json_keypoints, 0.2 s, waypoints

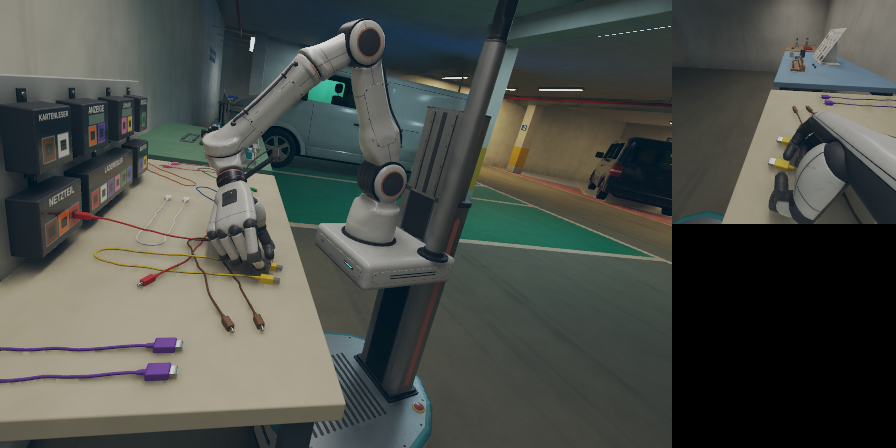R 428 154 857, -47 24 -85, 47 88 -1, 13, tips 24 42 155, 25 91 157, 9 62 105, -14 57 94, -30 55 85. Base. Camera 690 812 1210, -50 -81 -31, -86 47 18
{"arm": {"points": [483.9, 124.9, 958.8, 420.2, 139.5, 856.8, 435.7, 168.5, 856.6], "thumb": [24.1, 42.2, 154.6], "index": [24.8, 90.9, 156.6], "middle": [8.8, 61.7, 105.4], "ring": [-13.8, 57.1, 93.9], "little": [-30.2, 55.2, 84.8]}, "base": [0.0, 0.0, 0.000]}

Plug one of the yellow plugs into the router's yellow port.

{"arm": {"points": [485.6, 123.8, 950.7, 421.8, 138.3, 848.8, 437.2, 167.1, 848.5], "thumb": [24.2, 42.2, 154.5], "index": [24.7, 90.9, 156.6], "middle": [8.7, 61.7, 105.5], "ring": [-13.9, 57.1, 94.1], "little": [-29.7, 55.0, 84.8]}}
